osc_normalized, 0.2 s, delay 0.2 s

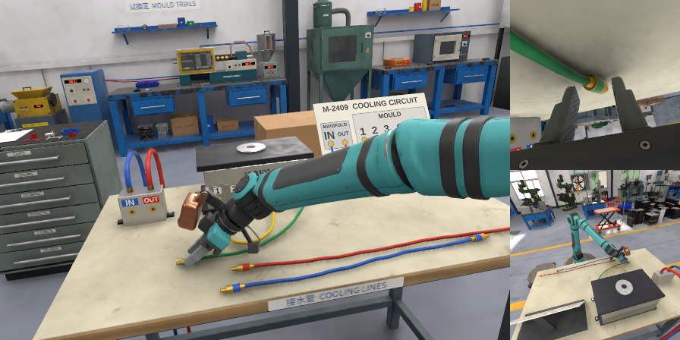R 701 441 871, 22 71 -67, -96 30 0, 36. Camera -12 447 1344, 91 -22 -36, -26 -96 -7

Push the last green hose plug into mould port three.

[0.003, 0.000, 0.000, 0.000, 0.000, 0.000, 0.99]
